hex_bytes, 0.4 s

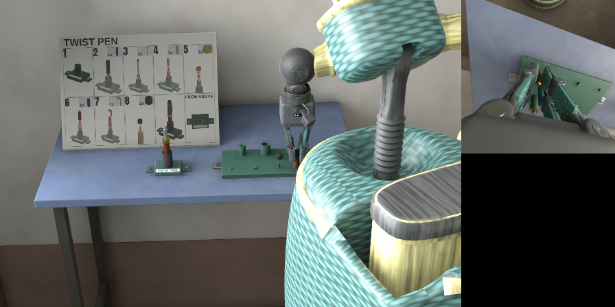R 132 989 1629, 0 100 -1, -100 0 -1, 11. Camera 1049, -2 52 85, 100 3 0

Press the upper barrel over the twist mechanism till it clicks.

7B5AF962B800800800FFD
